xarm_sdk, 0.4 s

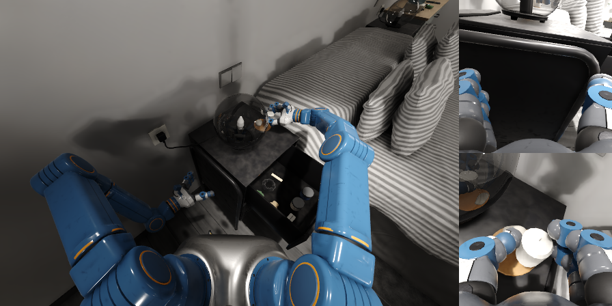R 722 -187 308, 48 80 -36, 88 -39 28, 28, tips 0 -26 116, 15 22 116, -14 26 118. L 383 142 192, 71 -70 -7, -68 -71 19, 115, tips 0 72 116, 15 -71 117, -15 -71 117. Camera 55 2 874, 60 2 -80, 3 -100 0
right.set_servo_cartesian([722.4, -187.4, 308.1, 141.7, -63.1, 100.9])
right.set_gripper_position(205)
right.move_thumb(0.0, -26.1, 116.0)
right.move_index(15.0, 22.3, 115.7)
right.move_middle(-14.5, 25.9, 117.7)
left.set_servo_cartesian([383.4, 141.9, 192.0, 110.2, -78.2, 25.5])
left.set_gripper_position(850)
left.move_thumb(0.0, 72.0, 115.6)
left.move_index(15.2, -70.7, 117.3)
left.move_middle(-15.2, -70.7, 117.3)

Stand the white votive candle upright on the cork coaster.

right.set_servo_cartesian([722.2, -181.3, 291.7, 140.7, -63.0, 101.8])
right.set_gripper_position(96)
right.move_thumb(0.0, -21.3, 114.4)
right.move_index(15.0, 22.9, 116.1)
right.move_middle(-13.2, 19.1, 115.7)
left.set_servo_cartesian([383.0, 141.9, 191.9, 110.2, -78.3, 25.6])
